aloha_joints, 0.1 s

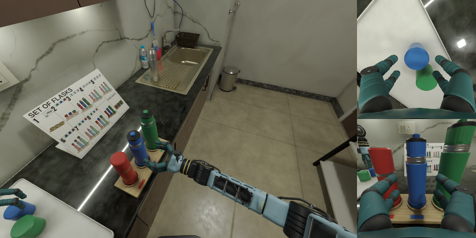R joints 19 25 -63 88 -10 18 129, 441 98 996, 41 91 0, 91 -41 0, 75, tips 19 -45 131, 19 45 131, -19 45 131, -19 -46 131. L joints 87 108 -116 93 -91 61 -75, 261 603 954, 0 0 -100, 51 -86 0, 72, tips 19 44 131, 19 -45 131, -19 -44 131, -19 44 131. Torso joints 844. Base. Camera 131 0 1544, 68 -2 -74, -3 -100 0
[1.517, 1.877, -2.027, 1.616, -1.580, 1.062, -1.300, 0.65, 0.019, 0.044, 0.131, 0.019, -0.045, 0.131, -0.019, -0.044, 0.131, -0.019, 0.044, 0.131, 0.338, 0.441, -1.097, 1.532, -0.179, 0.312, 2.243, 0.67, 0.019, -0.045, 0.131, 0.019, 0.045, 0.131, -0.019, 0.045, 0.131, -0.019, -0.046, 0.131, 0.844, 0.000, 0.000, 0.000]

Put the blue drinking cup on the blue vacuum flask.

[1.514, 1.871, -2.035, 1.613, -1.580, 1.051, -1.299, 0.60, 0.019, 0.039, 0.131, 0.019, -0.041, 0.131, -0.019, -0.039, 0.131, -0.019, 0.039, 0.131, 0.339, 0.440, -1.097, 1.532, -0.178, 0.312, 2.244, 0.67, 0.019, -0.046, 0.131, 0.019, 0.047, 0.131, -0.019, 0.047, 0.131, -0.019, -0.046, 0.131, 0.844, 0.000, 0.000, 0.000]
